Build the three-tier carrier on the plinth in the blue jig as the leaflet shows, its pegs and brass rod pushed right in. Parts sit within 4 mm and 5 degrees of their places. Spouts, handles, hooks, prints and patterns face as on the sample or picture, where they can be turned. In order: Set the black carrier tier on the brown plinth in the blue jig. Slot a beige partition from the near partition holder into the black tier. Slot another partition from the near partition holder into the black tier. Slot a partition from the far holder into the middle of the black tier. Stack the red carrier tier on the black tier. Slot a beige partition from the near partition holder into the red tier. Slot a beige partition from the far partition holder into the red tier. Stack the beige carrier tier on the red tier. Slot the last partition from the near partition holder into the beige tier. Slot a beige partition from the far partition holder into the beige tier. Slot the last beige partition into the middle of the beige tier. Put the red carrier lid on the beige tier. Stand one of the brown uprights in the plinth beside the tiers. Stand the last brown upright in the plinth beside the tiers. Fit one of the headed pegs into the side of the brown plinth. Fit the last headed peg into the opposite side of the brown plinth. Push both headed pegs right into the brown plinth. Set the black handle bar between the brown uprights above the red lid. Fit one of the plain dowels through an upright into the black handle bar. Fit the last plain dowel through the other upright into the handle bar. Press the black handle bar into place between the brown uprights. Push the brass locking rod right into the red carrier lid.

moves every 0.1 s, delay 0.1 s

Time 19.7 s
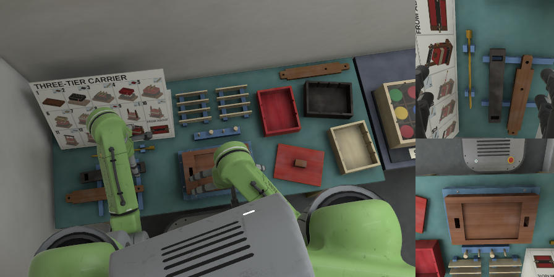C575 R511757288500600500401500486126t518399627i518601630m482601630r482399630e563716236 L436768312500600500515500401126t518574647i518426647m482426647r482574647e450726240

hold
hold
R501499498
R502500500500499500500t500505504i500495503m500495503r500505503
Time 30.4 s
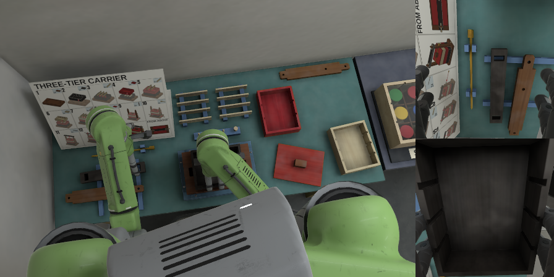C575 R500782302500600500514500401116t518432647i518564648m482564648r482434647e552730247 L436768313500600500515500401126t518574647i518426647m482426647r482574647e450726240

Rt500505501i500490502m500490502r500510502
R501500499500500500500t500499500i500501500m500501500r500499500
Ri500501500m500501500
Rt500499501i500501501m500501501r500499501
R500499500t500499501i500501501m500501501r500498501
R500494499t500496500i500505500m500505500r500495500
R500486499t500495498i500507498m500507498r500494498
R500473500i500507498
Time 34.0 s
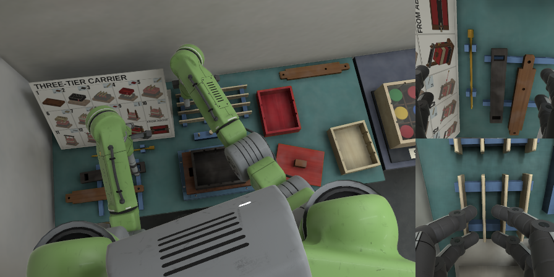C575 R483785362500600500514500401016t518484647i518516647m482516647r482484647e522719295 L436768313500600500515500401126t518574647i518426647m482426647r482574647e450726239

R501506499
R501512500
R501516500
R501518499
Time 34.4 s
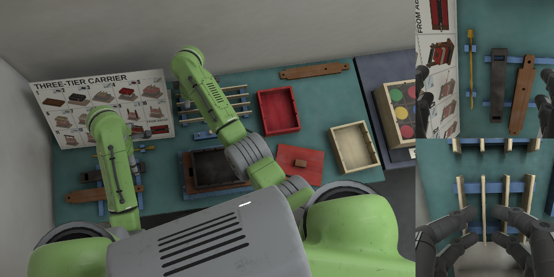C575 R483788362500600500514500401017t518484647i518516647m482516647r482484647e522719296 L436768313500600500515500401126t518574647i518426647m482426647r482574647e450726239

R501514499
R501509499t500503500i500497500m500497500r500503500
R501504498t500506500i500495500m500495500r500505500
R500501499i500495500m500495500r500505500
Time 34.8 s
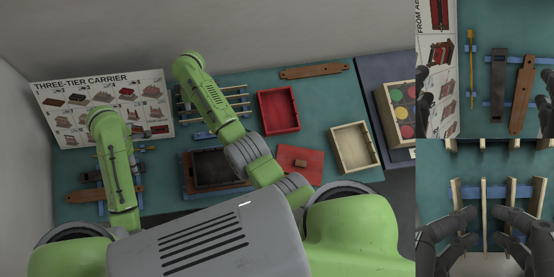C575 R483795362500600500514500401016t518484647i518516647m482516647r482484647e522720296 L436768313500600500515500401126t518574647i518426647m482426647r482574647e450726239

Rt500506500i500495500m500494500r500505500
Rt500506500i500495500m500494500r500505500
Rt500506500i500495500m500494500r500505500
R501498499t500500499i500499500m500499500r500505500
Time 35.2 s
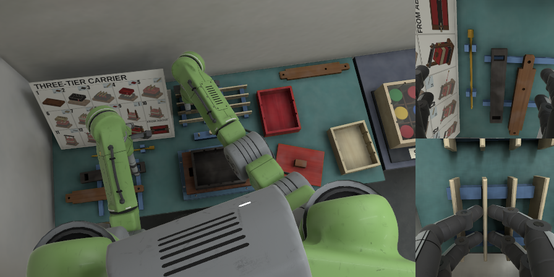C575 R483795362500600500514500401003t518492647i518510647m482510647r482490647e522720296 L436768313500600500515500401126t518574647i518426647m482426647r482574647e450726239

R501493499t500504497i500494497m500494497r500505497
R501485498t500508496i500489495m500488494r500510495
R501471497500501500500t500512494i500484492m500483491r500514492
R502462493500504500500t500512495i500485493m500484492
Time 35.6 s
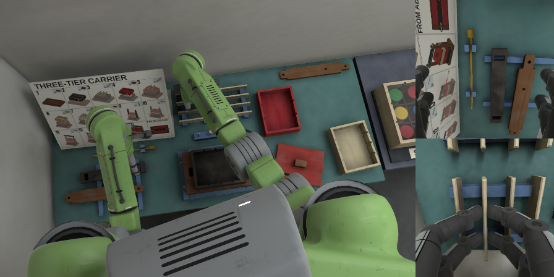C575 R483792362500600500514500401001t518492647i518509647m482509647r482492647e522720296 L436768313500600500515500401126t518574647i518426647m482426647r482574647e450726239

R504462483500514500500t500511495
R507469471499523500500m500485493e509506479
R509473464499527500500
R509476462499528500500
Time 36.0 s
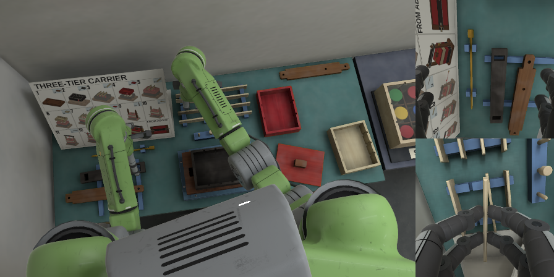C575 R484777356499600501495501400000t518493646i518509646m482508646r482492646e525721289 L436768313500600500515500401126t518574647i518426647m482426647r482574647e450726239

R509479460499529500500
R509483460498530500500
R509489461498530500500
R508495462498531500500
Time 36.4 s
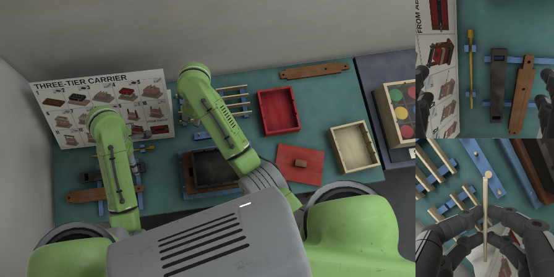C575 R488768339499600501455500411000t518493646i518509646m482508646r482492646e531722276 L436768313500600500515500401126t518574647i518426647m482426647r482574647e450726240

R508499460498531500500
R508501458499530500500
R509502456499530500500
R509502456498529501500
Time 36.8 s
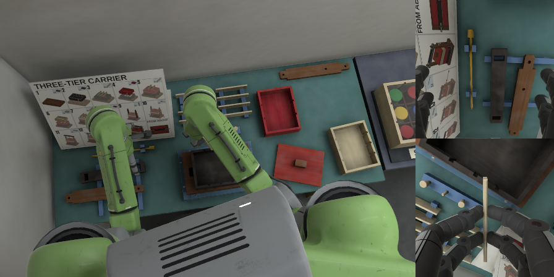C575 R491767323498600501421499439000t518493646i518509646m482508646r482492646e539721263 L436768313500600500515500401126t518574647i518426647m482426647r482574647e450726240

R508501459498528501500e522497473
R507501464499525500500e520498478
R505502473499518500500
R503501483499511500500
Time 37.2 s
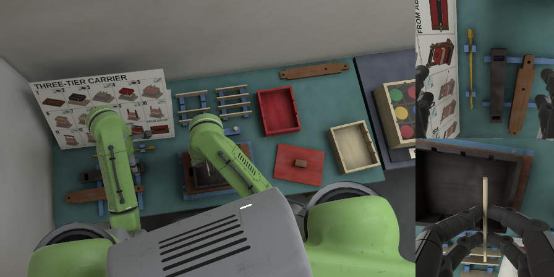C575 R495767306498600501403498476000t518493646i518509646m482508646r482492646e548720251 L436768313500600500515500401126t518574647i518426647m482426647r482574647e450726240

R502500492499505500500
hold
hold
hold
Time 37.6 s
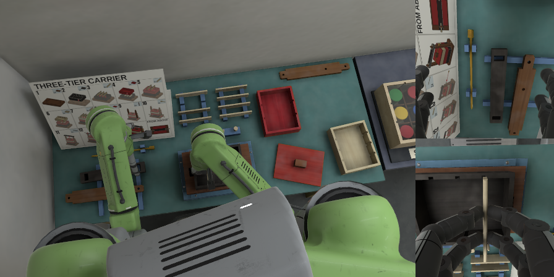C575 R495767301497600500401498486000t518493646i518509646m482508646r482492646e551719248 L436768313500600500515500401126t518574647i518426647m482426647r482574647e450726240

R500502499
R500505499500499500500
R500507499
R500508500500499500500
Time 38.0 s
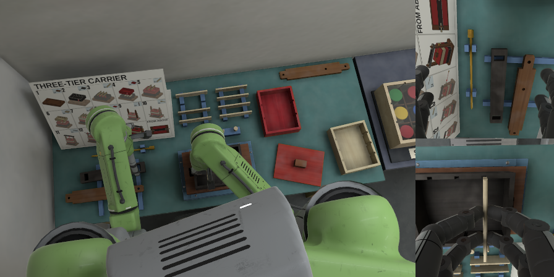C575 R495769301498600500401498485000t518493646i518509646m482508646r482492646e551719248 L436768313500600500515500401126t518574647i518426647m482426647r482574647e450726240

R500510499
R500511499
R501512499500500502500
R501512500500500505500
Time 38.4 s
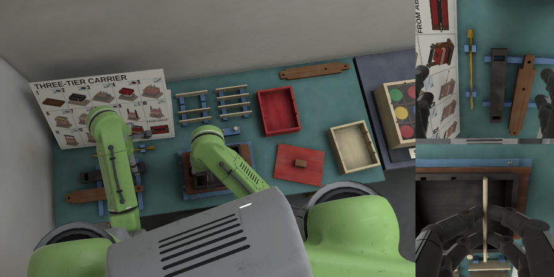C575 R495773301498600500401498484000t518493646i518509646m482508646r482492646e551721248 L436768313500600500515500401126t518574647i518426647m482426647r482574647e450726240

R502511499499500509500
R502509499498500512500
R502507499498500513500
R502507499499500514500t500510496i500484493
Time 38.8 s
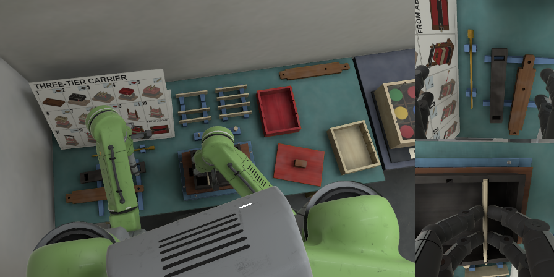C575 R495778301486599498402486484000t518493646i518509646m482508646r482492646e554723244 L436768313500600500515500401126t518574647i518426647m482426647r482574647e450726240

R501507499499500512500
R501505500499500509500
hold
R500502499500500502500
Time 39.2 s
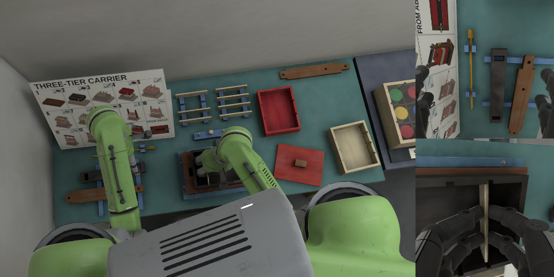C575 R496780301469595496406469485000t518494646i518509647m482508647r482493646e556725239 L436768313500600500515500401126t518574647i518426647m482426647r482574647e450726240

hold
hold
R500500499
Ri500483492r500512495
hold
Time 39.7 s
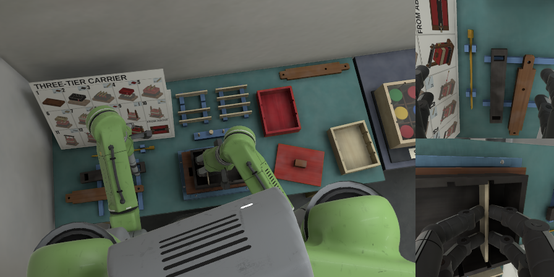C575 R496780301467594495407467484000t518494646i518509647m482509647r482493645e556725238 L436768313500600500515500401126t518574647i518426647m482426647r482574647e450726240

hold
R500500499
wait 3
Rt500509496r500511495
Rt500504498i500492496m500492497r500506498
R499501499t500499500i500500501m500500501r500500501
Ri500501500m500501500r500499500
R499501499500500499500t500498500i500501500m500501500r500498500
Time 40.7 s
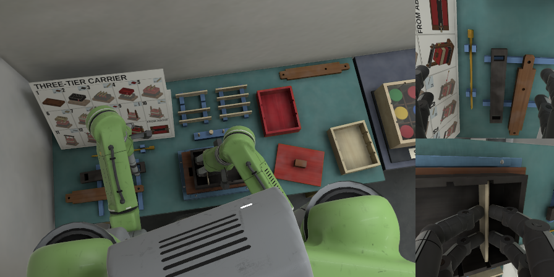C575 R496780301468595496407467484002t518493646i518511648m482510648r482492646e556725238 L436768313500600500515500401126t518574647i518426647m482426647r482574647e450726240

R499497499500500496500t500498500i500502499m500502499r500498500
R499491499501500492500t500497500i500503499m500503499r500496500
R498482500502500486500t500495500i500504499m500504499r500494500
R497477502503499481500t500497500i500501500m500501500r500497500
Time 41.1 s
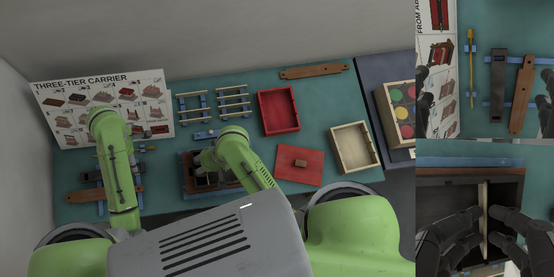C575 R496778301476597496404476484008t518490646i518513647m482512647r482489646e555724240 L436768313500600500515500401126t518574647i518426647m482426647r482574647e450726240

R495478513504492483500t500495500i500503500m500504500r500495500
R493483525503484489500t500496500i500502500m500503500r500497500
R492491534501478494500
R493497539501475498500m500501500
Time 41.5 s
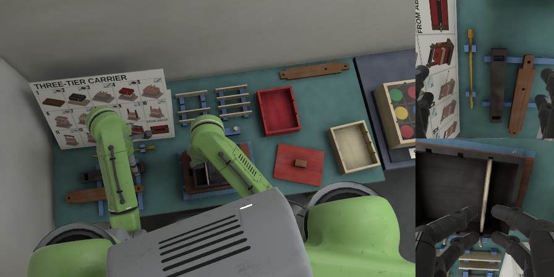C575 R494770309497600499405497468016t518484646i518516647m482516647r482484646e548721251 L436768313500600500515500401126t518574647i518426647m482426647r482574647e450726240

R493500541501474500500
R493502541501474500500
R492504540501474500500
R492507540501474500500
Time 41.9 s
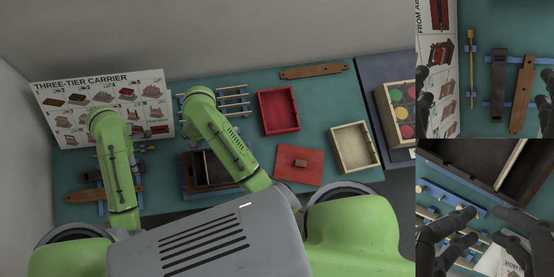C575 R490770327499600498424498435017t518483646i518517647m482516647r482484646e537721265 L436768313500600500515500401126t518574647i518426647m482426647r482574647e450726240

R493510539501474500500
R493512539502474501500
R493514539502474501500
R493515538502474501500
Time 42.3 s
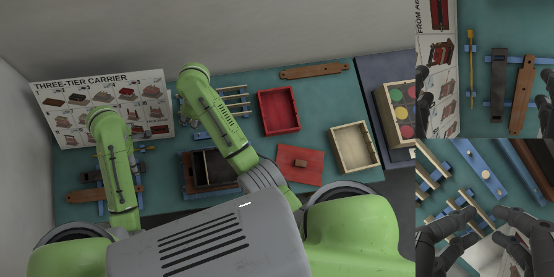C575 R487775344500600498455498411017t518483646i518517647m482516647r482484646e530721279 L436768313500600500515500401126t518574647i518426647m482426647r482574647e450726240

R493516538502474500500
R493516538502474500500
R494515536502475501500
R495513532501478501500
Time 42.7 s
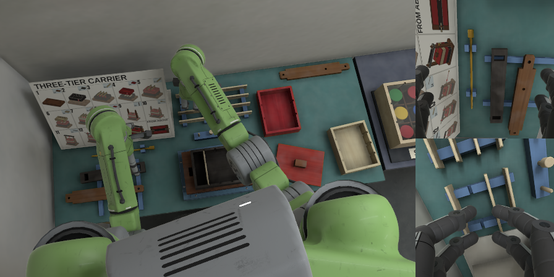C575 R484782361501600499492499400017t518483646i518517647m482516647r482484646e523718293 L436768313500600500515500401126t518574647i518426647m482426647r482574647e450726239

R496510523501484500500
R498506514502490500500
R500503505502495501500
hold
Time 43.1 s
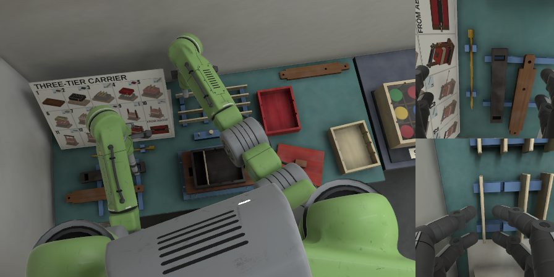C575 R482786370501600499514499401017t518483646i518517647m482516647r482484646e519713303 L436768313500600500515500401126t518574647i518426647m482426647r482574647e450726239

hold
hold
hold
hold
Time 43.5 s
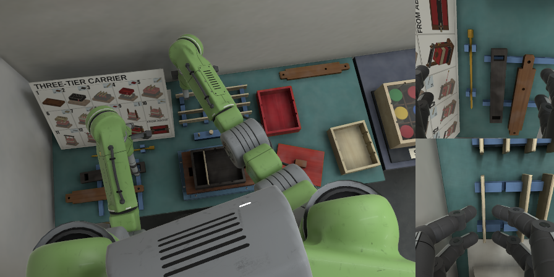C575 R482786370500600500514500401017t518483646i518517647m482516647r482484646e519713303 L436768313500600500515500401126t518574647i518426647m482426647r482574647e450726239

hold
R502500499
hold
hold
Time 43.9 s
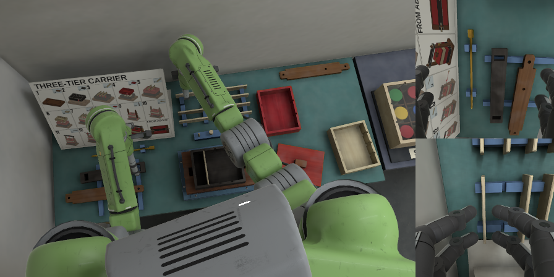C575 R482786370500600500514500401017t518483646i518517647m482516647r482484646e519713303 L436768313500600500515500401126t518574647i518426647m482426647r482574647e450726239

hold
R500505499
R500511500
R500516500
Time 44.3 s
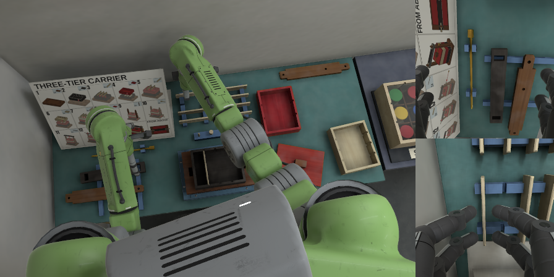C575 R482788370500600500514500401017t518483646i518517647m482516647r482484646e519713303 L436768313500600500515500401126t518574647i518426647m482426647r482574647e450726239

R500517500
R501514499
R501508499t500503500i500497500m500497500r500502500
R501504499t500505500i500495500m500495500r500504500
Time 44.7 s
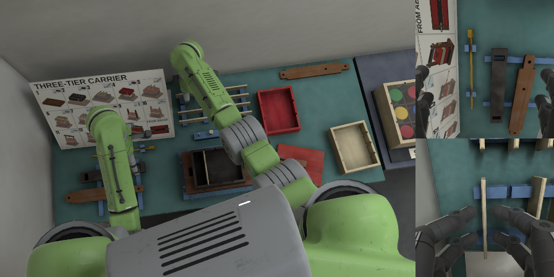C575 R482794370500600500514500401017t518484646i518517647m482516647r482484646e518713305 L436768313500600500515500401126t518574647i518426647m482426647r482574647e450726239

Ri500495500m500495500
Rt500505500i500495500m500495500r500504500
Rt500505500i500495500m500495500r500504500
Rt500505500i500495500m500495500r500504500
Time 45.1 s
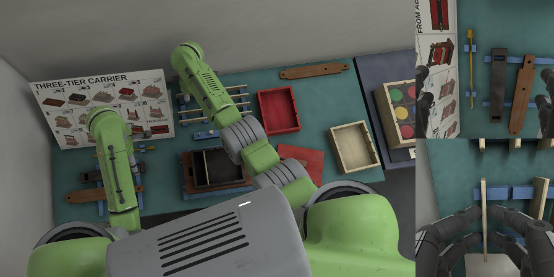C575 R482795370500600500514500401005t518490647i518511647m482511647r482488646e518713305 L436768313500600500515500401126t518574647i518426647m482426647r482574647e450726239

Rt500505500i500494500m500494500r500504500
R501493499t500500499i500499499m500499499r500504500
R501485498t500503499i500496498m500496498r500502499
R501473497t500507497i500490496m500490496r500507497
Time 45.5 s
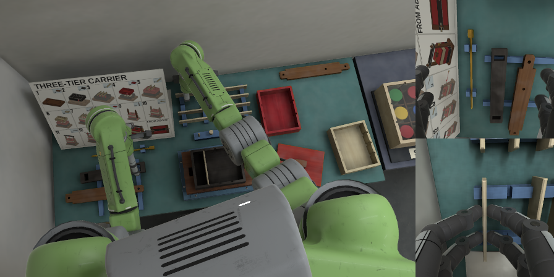C575 R482793370500600500514500401002t518491647i518509647m482509647r482491647e518713304 L436768313500600500515500401126t518574647i518426647m482426647r482574647e450726239

R502463494500502500500t500511495i500485493m500485493r500512494
R504464482500511500500t500512494i500483492m500484492r500514493
R506471469499520500500t500511495m500485493
R508477461499525500500e512514470
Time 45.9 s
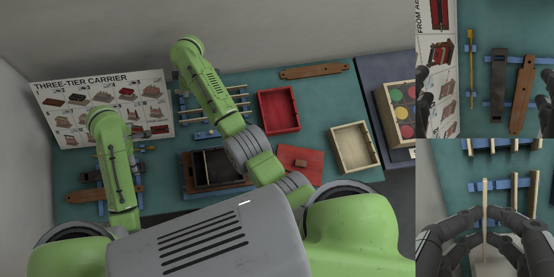C575 R483780365500600501503501400000t518493646i518508647m482507646r482491646e521715299 L436768313500600500515500401126t518574647i518426647m482426647r482574647e450726239

R509479459499526500500e513512470 Le500501501
R510481458498525500500
R511482458498525500500
R512485458499526500500
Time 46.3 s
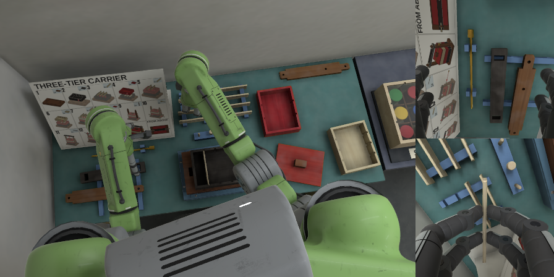C575 R487771348499600500467500406000t518493647i518508647m482507647r482491646e527720285 L436768313500600500515500401126t518574647i518426647m482426647r482574647e450726240

R515488460499527500500
R519494462498527500500
R522498463498527500500
R524501463498527500500
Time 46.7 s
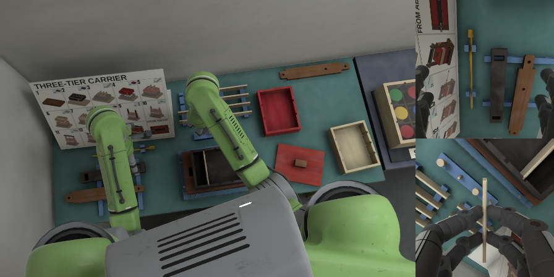C575 R494766332499600501433499426000t518493647i518508647m482507647r482491646e535721270 L436768313500600500515500401126t518574647i518426647m482426647r482574647e450726240

R525502463499526500500
R526502463499526500500
R525502462499526500500
R524501464499525500500
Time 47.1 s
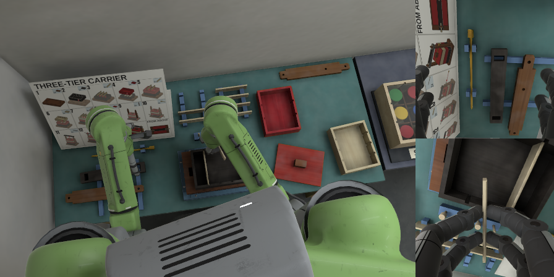C575 R504767316498600501410498457000t518493647i518508647m482507647r482491646e546720255 L436768313500600500515500401126t518574647i518426647m482426647r482574647e450726240

R522501468499522500500
R516501477499516500500
R509501486499509500500
R504501493499504500500
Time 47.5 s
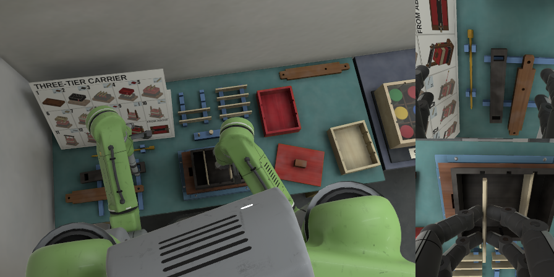C575 R512767304498600501401498484000t518493647i518508647m482507647r482491646e555718241 L436768312500600500515500401126t518574647i518426647m482426647r482574647e450726240

hold
R500500499499500499500
hold
R501499499500500500500
